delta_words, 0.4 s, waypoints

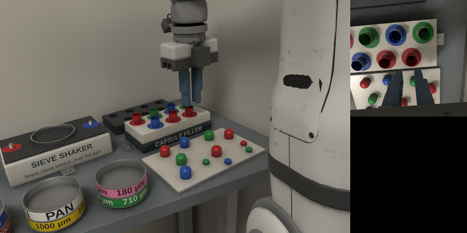R 23 218 578, 0 100 0, 82 0 57, 17. Camera 305, -2 41 91, 100 5 0

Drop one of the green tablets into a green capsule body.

R right 102 down 39 near 92 tipaway 0
